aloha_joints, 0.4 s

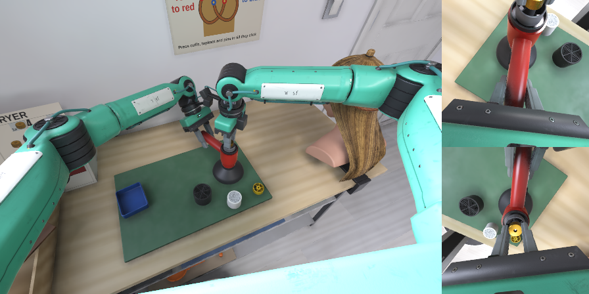R joints 89 32 -94 103 -92 85 -163, 559 -106 186, -1 0 -100, 81 -58 -1, 22. L joints 77 6 -91 51 -64 86 79, 638 -44 105, -46 -35 -82, -61 79 1, 31. Torso joints 628. Base. Head -9 49. Camera 133 -13 666, 64 -10 -76, -15 -99 0
[1.340, 0.109, -1.585, 0.885, -1.118, 1.499, 1.375, 0.28, 1.546, 0.565, -1.648, 1.806, -1.610, 1.491, -2.849, 0.20, 0.628, 0.000, 0.000, 0.000, -0.151, 0.859]

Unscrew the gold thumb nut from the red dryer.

[1.340, 0.109, -1.586, 0.885, -1.119, 1.499, 1.376, 0.00, 1.549, 0.566, -1.645, 1.807, -1.605, 1.495, -2.869, 0.13, 0.628, 0.000, 0.000, 0.000, -0.151, 0.859]
